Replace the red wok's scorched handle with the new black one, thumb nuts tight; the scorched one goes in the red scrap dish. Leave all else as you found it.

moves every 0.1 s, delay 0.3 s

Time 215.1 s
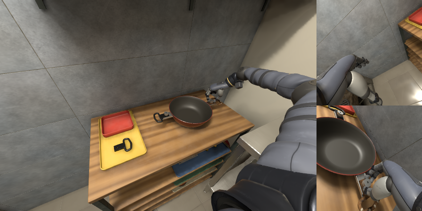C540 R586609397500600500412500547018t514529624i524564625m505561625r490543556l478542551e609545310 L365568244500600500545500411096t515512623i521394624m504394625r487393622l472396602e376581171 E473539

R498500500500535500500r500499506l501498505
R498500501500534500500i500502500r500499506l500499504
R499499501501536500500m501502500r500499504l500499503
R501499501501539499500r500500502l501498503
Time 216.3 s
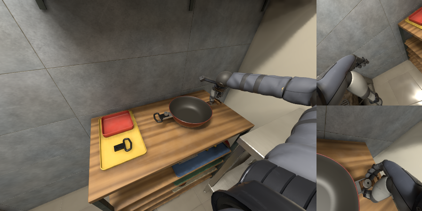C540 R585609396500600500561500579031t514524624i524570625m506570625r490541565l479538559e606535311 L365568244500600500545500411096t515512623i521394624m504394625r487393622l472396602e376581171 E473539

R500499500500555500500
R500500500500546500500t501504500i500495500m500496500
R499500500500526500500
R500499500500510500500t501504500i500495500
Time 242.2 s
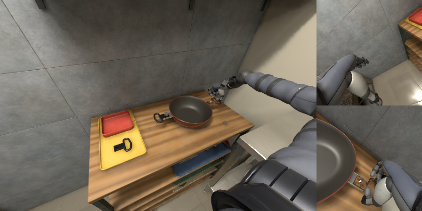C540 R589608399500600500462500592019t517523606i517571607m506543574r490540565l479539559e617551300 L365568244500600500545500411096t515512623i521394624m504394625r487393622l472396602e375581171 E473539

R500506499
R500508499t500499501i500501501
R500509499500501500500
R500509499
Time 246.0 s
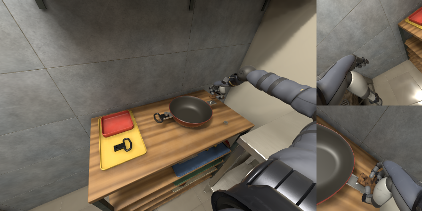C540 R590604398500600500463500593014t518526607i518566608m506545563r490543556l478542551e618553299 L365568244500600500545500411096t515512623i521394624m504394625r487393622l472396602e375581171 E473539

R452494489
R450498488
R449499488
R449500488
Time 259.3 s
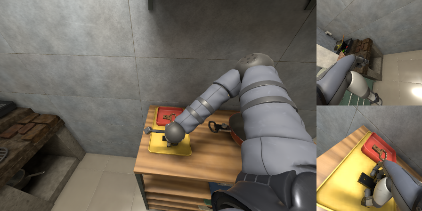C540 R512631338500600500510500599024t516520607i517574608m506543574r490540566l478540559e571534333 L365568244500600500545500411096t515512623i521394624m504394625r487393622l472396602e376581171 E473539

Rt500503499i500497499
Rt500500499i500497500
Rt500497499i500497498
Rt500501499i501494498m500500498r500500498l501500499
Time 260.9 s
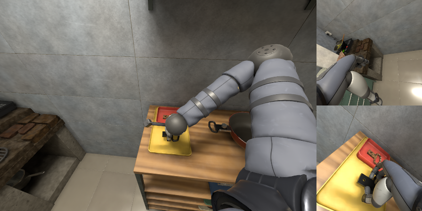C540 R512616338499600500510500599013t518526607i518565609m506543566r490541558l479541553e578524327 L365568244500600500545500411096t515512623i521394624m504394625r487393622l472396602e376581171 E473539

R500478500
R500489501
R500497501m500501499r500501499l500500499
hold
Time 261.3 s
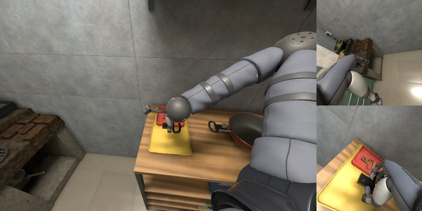C540 R512602338499600500510500599014t518526607i518565609m506544563r490541557l478541551e583519321 L365568244500600500545500411096t515512623i521394624m504394625r487393622l472396602e376581171 E473539

hold
B500500497
B500500487
B500500472
R501500500 L501500502 B500500457
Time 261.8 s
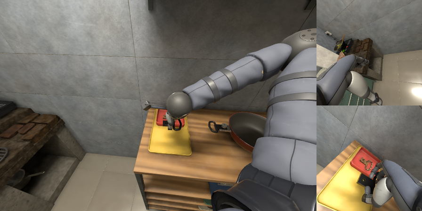C540 R512600338500600500510500599014t517526607i518565609m506545562r490542556l478542551e584518321 L365568244500600500545500411096t515512623i521394624m504394625r487393622l472396602e375581171 E473539

R502500500 B500500446
B500500437
R501500500 B500500432
R501500500 B500500429
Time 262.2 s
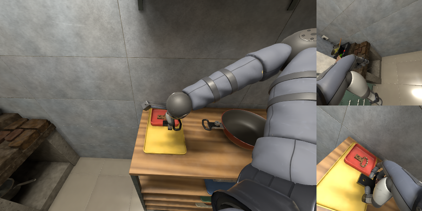C540 R512600338500600500510500599014t517526607i518565609m506545562r490542556l478542551e584518321 L365569244501600500545500411096t515512623i521394624m504394625r487393622l472396602e376581171 E473539

L500500500 B500500430
B500500433
B500500440
B500500450
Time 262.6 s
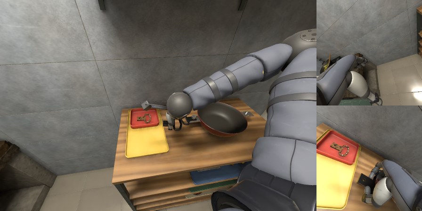C540 R513600338500600500510500599014t517526607i518565609m506545562r490542556l478542551e587519318 L365568244500600500545500411096t515512623i521394624m504394625r487393622l472396602e374581175 E473539

R499499499 B500500462
B500500475
L499500498 B500500489
R498500500
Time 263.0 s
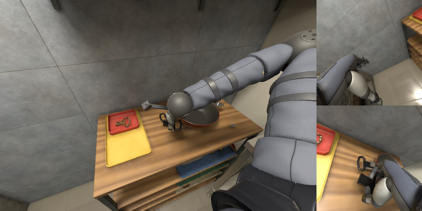C540 R513600338499600500510500599014t517526607i518565609m506545562r490542556l478542551e585519319 L365568244500600500545500411096t515512623i521394624m504394625r487393622l472396602e375581173 E473539

hold
hold
hold
hold
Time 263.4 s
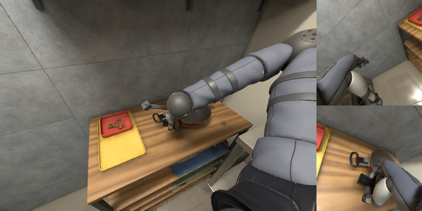C540 R512600338500600500510500599014t517526607i518565609m506545562r490542556l478542551e583518321 L365568244500600500545500411096t515512623i521394624m504394625r487393622l472396602e375581171 E473539

R512500509500498500500
R525500520500496500500
R534500527500494500500
R538500529500493500500
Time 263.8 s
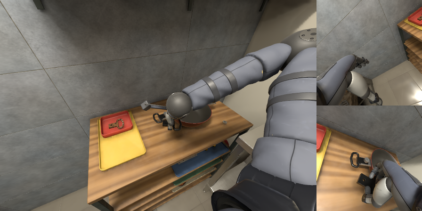C540 R512600338500600500510500599014t517526607i518565609m506545562r490542556l478542551e583518321 L365568244500600500545500411096t515512623i521394624m504394625r487393622l472396602e375581171 E473539

R539500530500494500500
R538499531501494500500
R538499531501493500500
R539500531500493499500
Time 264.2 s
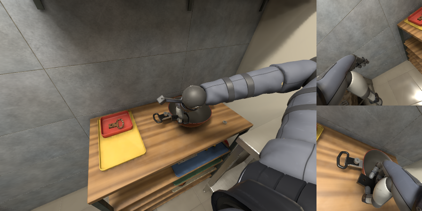C540 R525600349500600499502501600014t517526607i518565609m506545562r490542556l478542551e603530312 L365568244500600500545500411096t515512623i521394624m504394625r487393622l472396602e375581171 E473539

R539501531500493499500
R539501531501493499500e509537484
R538500530501493499500e505525488
R539499530500493499500e502516493
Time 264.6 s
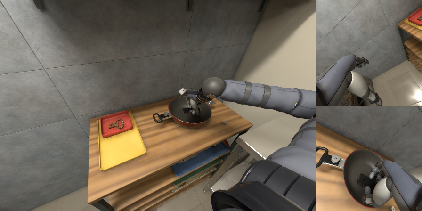C540 R543600363499600499492500600014t517526607i518565609m506545562r490542556l478542551e617553300 L365568244500600500545500411096t515512623i521394624m504394625r487393622l472396602e376581171 E473539

R538498531501493500500
R538500531501493500500
R539500531500494499500
R538500531500494499500
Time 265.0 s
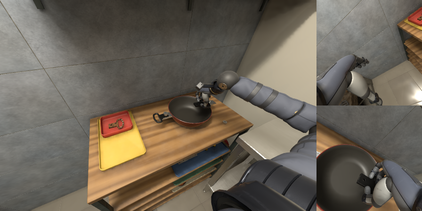C540 R562600378499600499480501598014t517526607i518565609m506545562r490542556l478542551e620566294 L365568244500600500545500411096t515512623i521394624m504394625r487393622l472396602e376581171 E473539

R536500529501493500500
R533500527501494500500
R527501521501496499500
R519502515501497499500
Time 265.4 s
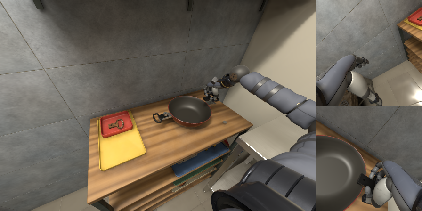C540 R577600390500600499472501596014t517526607i518565609m506545562r490542556l478542551e619563296 L365568244500600500545500411096t515512623i521394624m504394625r487393622l472396602e375581171 E473539

R509501508
hold
R500500499
hold
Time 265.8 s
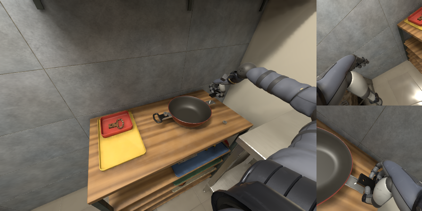C540 R590601400500600500465500594014t517526607i518565609m506545562r490542556l478542551e617551301 L365568244500600500545500411096t515512623i521394624m504394625r487393622l472396602e375581171 E473539

R499502500
R496511499
R494519497
R496519497
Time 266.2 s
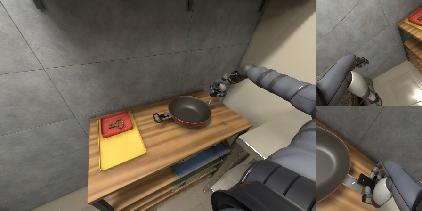C540 R590601400500600500465500594014t517526607i518565609m506545562r490542556l478542551e617552301 L365568244500600500545500411096t515512623i521394624m504394625r487393622l472396602e375581171 E473539

R498514499
R499510500
R500508500
R500508500
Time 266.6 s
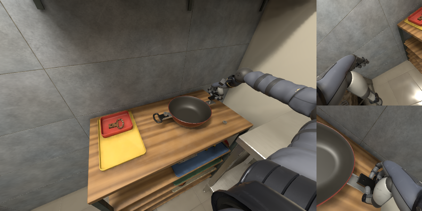C540 R588608399500600500465500594014t517526607i518565609m506545562r490542556l478542551e617553300 L365568244500600500545500411096t515512623i521394624m504394625r487393622l472396602e376581171 E473539

R500509499
R500509500
R500509500t499505497i501492496
R500506500t499502499i500497499
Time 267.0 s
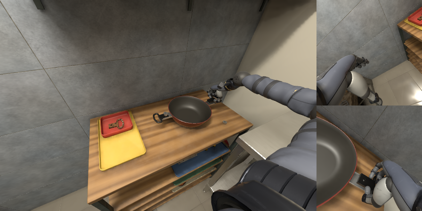C540 R588611399500600500465500594014t517526607i518565609m506545562r490542556l478542551e617552301 L365568244500600500545500411096t515512623i521394624m504394625r487393622l472396602e376581171 E473539

Rt500499500i500501500
Rt500497500i500502500
Rt500496500i500504500
Rt499495500i499507500m500499502r500499501l500499501
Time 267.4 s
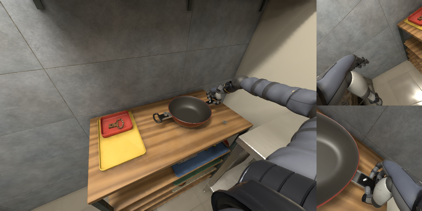C540 R588615399500600500465500594014t517526607i518565609m506545562r490542556l478542551e616552301 L365568244500600500545500411096t515512623i521394624m504394625r487393622l472396602e376581171 E473539

Rt500498499i499506499m500498506r500497503l501497503
Rt500500499m500498507r500498506l500499504
R500498500i500500499m500499507l501499503
R501489498m500500506l501500506
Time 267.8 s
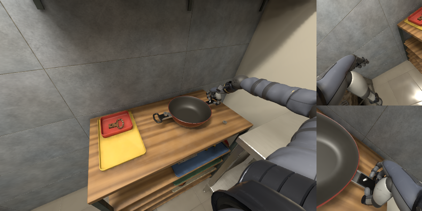C540 R588615399500600500465500594020t517522607i517569609m506545563r490542556l478541551e616552301 L365568244500600500545500411096t515512623i521394624m504394625r487393622l472396602e375581171 E473539

R501481497r500500502
R502481495m500500503r500500502
R502484495r500500502
R501491497r500500502l500500501
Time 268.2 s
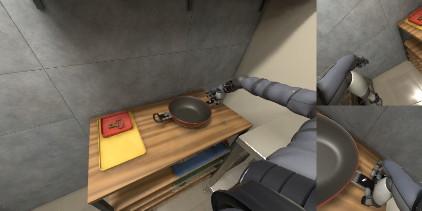C540 R588613399500600500465500594021t517522606i517572608m506543571r490540562l478539555e617553300 L365568244500600500545500411096t515512623i521394624m504394625r487393622l472396602e376581171 E473539

Rr500500502
Rr500500502
hold
hold
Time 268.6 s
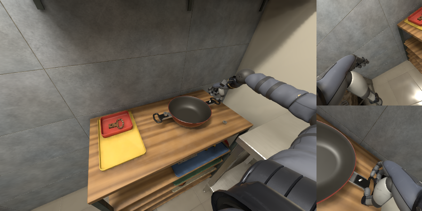C540 R589606397500600500465500594020t517522606i517572608m506543574r490540565l478539559e618558298 L365568244500600500545500411096t515512623i521394624m504394625r487393622l472396602e375581171 E473539

Rt500498504i500504506m500500504
Rt501490513i501514515m499504522
Rt500477517i501526516m498525542
Rt499470513i505525511m499549545
Rt499475504i506519502m500558529
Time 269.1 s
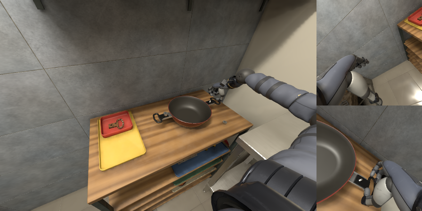C540 R589606397500600500465500594022t517521608i517574611m506543576r490540566l478539560e618557298 L365568244500600500545500411096t515512623i521394624m504394625r487393622l472396602e375581171 E473539

Rt498487499m502538509
Rt499495499i503503499m502521501
hold
R501500499t500508501i501499500m500495500
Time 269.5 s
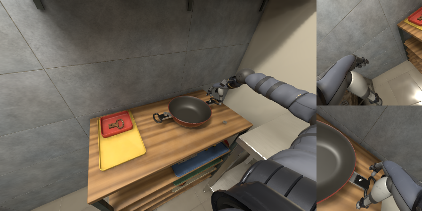C540 R589606397500600500465500594093t517490624i522603625m505594626r490540566l478539560e618557298 L365568244500600500545500411096t515512623i521394624m504394625r487393622l472396602e376581171 E473539

R504501489500499500500t500512502i500490500m500489500e505521489
R507502478500497500500t500514501i500490500m500489500e506541482
R512503470500496500500t499512500m500488500e505547476
R512502468500495500500t500510500i500493499m500488500
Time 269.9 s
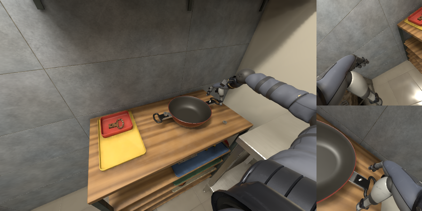C540 R589606395500600500464500593089t516495624i524599627m506599625r490540566l478539560e619561296 L365568244500600500545500411096t515512623i521394624m504394625r487393622l472396602e376581171 E473539

R513505468499495500500t500512500i500490500m500488500
R512508469499495500500t500513500i500489500m500488500
R511514471500495500500i500489500m500488500
R510519474500496500500t500509500i500489500m500493500
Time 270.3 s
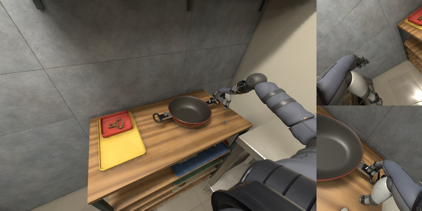C540 R594608384500600501459500591066t515507625i523589626m506586625r490540566l478539560e620576288 L365568244500600500545500411096t515512623i521394624m504394625r487393622l472396602e375581171 E473539

R509522477499496500500t500502500i500495500m500495500
R507523480499496500500t500502500i500495500m500497500
R504521488t500499500i500499500m500499500
R501518495t500505499i500496499m500497499r500500499l500500499
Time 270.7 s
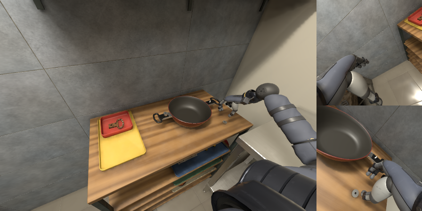C540 R599616370500600500452500588039t515520625i523574626m506574626r490540566l478539560e619591275 L365568244500600500545500411096t515512623i521394624m504394625r487393622l472396602e375581171 E473539

R500511499t500502500i500499500m500499500r500501500l501500500
Rt500507499i500496499m500496499r500500499l501500499
Rt500501500i500499500m500499500r500500501l501500500
Rt500499500i501500500m500501500
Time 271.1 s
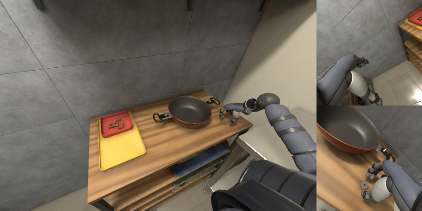C540 R600623367500600500450500587034t515522624i523571625m506571625r490540565l478539559e618595271 L365568244500600500545500411096t515512623i521394624m504394625r487393622l472396602e376581171 E473539

R500500500i500502500l500500501
R500505500i500501500
R500510500
R501512500
R501512500
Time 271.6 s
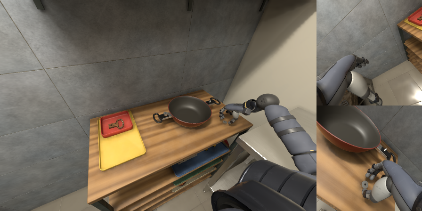C540 R600623367500600500450500587033t515523624i524571625m506571625r490540566l479539559e618595271 L365568244500600500545500411096t515512623i521394624m504394625r487393622l472396602e376581171 E473539

R500507500
hold
hold
Rt500507500i500494500m500493500
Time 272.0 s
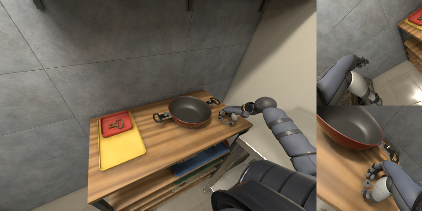C540 R601628367500600500450500587034t515522624i524571625m506571625r490540566l479539560e617597270 L365568244500600500545500411096t515512623i521394624m504394625r487393622l472396602e376581171 E473539

Rt500502500i500500501m500499500
Rt500508499i500498500m500497499r500500498l500500499
Rt500504500i500495500m500495500r500500499
Ri500494500m500496500
Rt500502501m500496501r500500501
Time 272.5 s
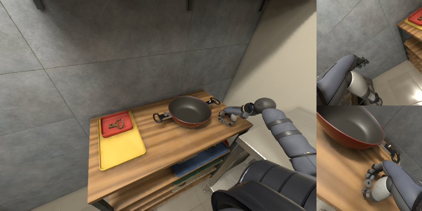C540 R600629367500600500450500587027t515526624i524568625m506568625r490540566l479539560e617597270 L365568244500600500545500411096t515512623i521394624m504394625r487393622l472396602e376581171 E473539

Rt500499500i500499500m500499500l500500501
R500501500t500506498i500498499m500497499r500500499l500500499
Rt501513496i499495498m500494497r500500497l500500497e502497499
Rt501517495i499493498m500493497l501500497
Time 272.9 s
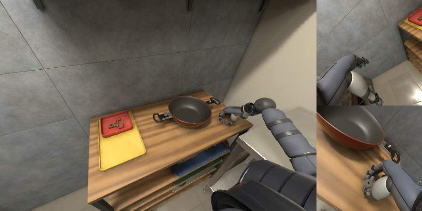C540 R600629367500600500450500587020t515529625i524564626m506565625r490540566l479539559e617597270 L365568244500600500545500411096t515512623i521394624m504394625r487393622l472396602e376581171 E473539

R500497500t501515495r500500497l501501497
R500491500i499493498m499492497r500500497l501501498
R500486500t501514496l500500498
R500482500r500500497l500500498
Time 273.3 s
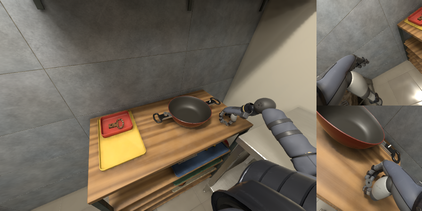C540 R600629367500600500450500587016t516532624i523562625m506564625r490540563l479539557e618596270 L365568244500600500545500411096t515512623i521394624m504394625r487393622l472396602e376581171 E473539

R500483500l500500498
hold
Rt500514496r500501497l500501498
hold
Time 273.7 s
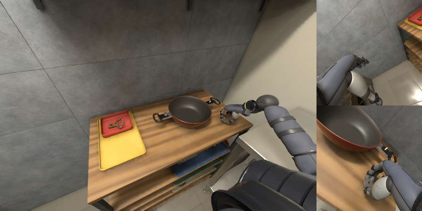C540 R601622367500600500450500587016t516532624i523562625m506564625r490540560l479540554e619594271 L365568244500600500545500411096t515512623i521394624m504394625r487393622l472396602e376581171 E473539

hold
R497490505500495500500
R495479510500490500500r499501499l500501499
R493472513500487500500
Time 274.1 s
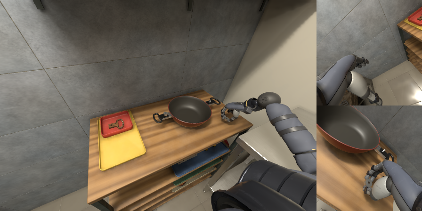C540 R601621367500600500450500587016t515532624i523562625m506564625r490541557l478541552e619594271 L365568244500600500545500411096t515512623i521394624m504394625r487393622l472396602e375581171 E473539

R491470515500485500500
R489471519500484500500r500502499
R487475523500484500500
R484480529500484500500
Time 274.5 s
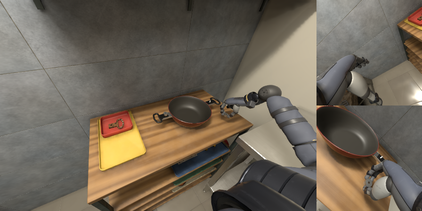C540 R599614370500600500440500580016t515532624i523562625m506564625r490542556l478542551e620589278 L365568244500600500545500411096t515512623i521394624m504394625r487393622l472396602e375581171 E473539

R482485532500484500500
R484490531500486500500e489420534
R486494530501489500500e477427535
R485499526501491500500
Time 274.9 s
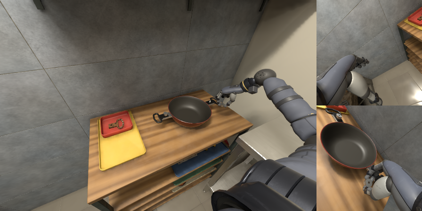C540 R591602382500600499420500560016t515532624i523562625m506564625r490543556l478542551e619564296 L365568244500600500545500411096t515512623i521394624m504394625r487393622l472396602e375581171 E473539

R488501521501493501500
R493502513500496501500
hold
hold
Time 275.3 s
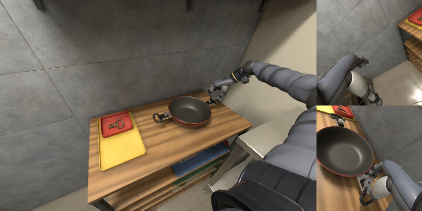C540 R586600394501600500412501547016t515532624i523562625m506564625r490543556l478542551e611543308 L365569244500600500545500411096t515512623i521394624m504394625r487393622l472396602e376581171 E473539

hold
hold
hold
R500509500
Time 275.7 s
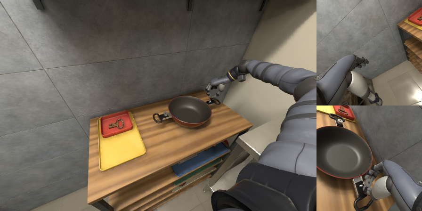C540 R584600397500600500410500544016t515532624i523562625m506564625r490543556l478542551e607541312 L365569244500600500545500411096t515512623i521394624m504394625r487393622l472396602e375581171 E473539

R500517500
R500516500
R500511501
R499508500
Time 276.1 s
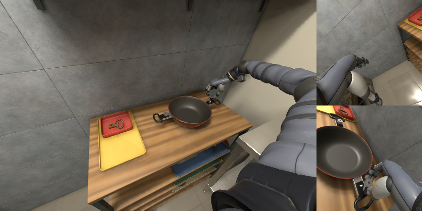C540 R584602397500600500410500544016t515532624i523562625m506564625r490543556l478542551e607542312 L365569244500600500545500411096t515512623i521394624m504394625r487393622l472396602e376581171 E473539

R500506499
R500503500
Rt499514495
hold
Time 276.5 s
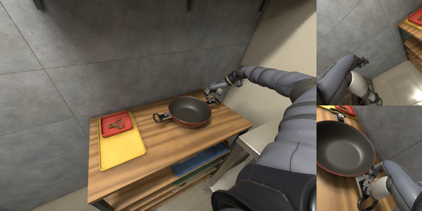C540 R584608397500600499410500544016t515532624i523562625m506564625r490543556l478542551e606544313 L365569244500600500545500411096t515512623i521394624m504394625r487393622l472396602e376581171 E473539

hold
R500501500
R500502500
R500502500
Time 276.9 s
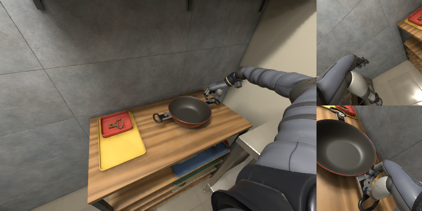C540 R584608397500600500410500544016t514532624i523562625m506564625r490543556l478542551e606544313 L365569244500600500545500411096t515512623i521394624m504394625r487393622l472396602e376581171 E473539

R500502500500502500500
R500501500500516500500
R500501499500531499500
R500501499500536500500
